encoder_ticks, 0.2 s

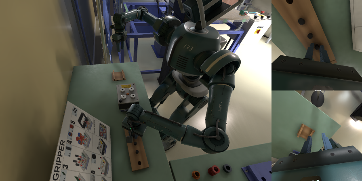R joints 119 89 -109 127 -83 98 96, 317 -370 182, -1 1 -100, -85 -52 0, 34. L joints 67 46 -76 98 74 -89 -91, 468 218 33, 0 0 -100, 62 -79 0, 21. Torso joints 365. Base. Camera 620 505 728, -31 -61 -73, -91 41 4
3403,3065,810,3491,1108,3163,3146,34,2805,2568,1179,3164,2886,1036,1009,21,365,0,0,2048

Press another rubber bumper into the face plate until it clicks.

3403,3065,810,3491,1108,3163,3146,34,2807,2566,1178,3165,2885,1034,1011,0,365,0,0,2048
